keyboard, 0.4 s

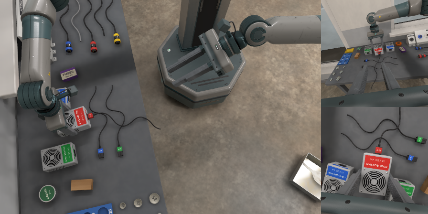R -324 898 272, 4 100 1, 34 0 -94, 74. L 43 713 364, -83 46 -30, -31 6 95, 41. Camera 956, 0 94 35, 100 0 0

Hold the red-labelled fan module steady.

R> a2 f18 x10
